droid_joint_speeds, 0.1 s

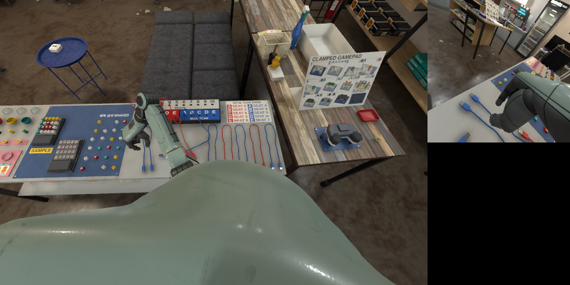R joints -42 27 81 38 -105 -70, 382 442 106, -8 -8 -99, -58 81 -2, 11, tips 20 35 149, 21 77 150, 8 52 89, -13 48 80. Torso joints 630. Base. Camera 93 15 861, 45 10 -88, 23 -97 0

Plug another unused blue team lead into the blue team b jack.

[-0.04, -0.04, -0.31, 0.09, 0.03, -0.03, 0.90, 0.000, 0.000, 0.000, 0.000, 0.000, 0.000, 0.000, 0.000, 0.000, 0.000, 0.000, 0.000, 0.000, 0.000, 0.000, 0.00]
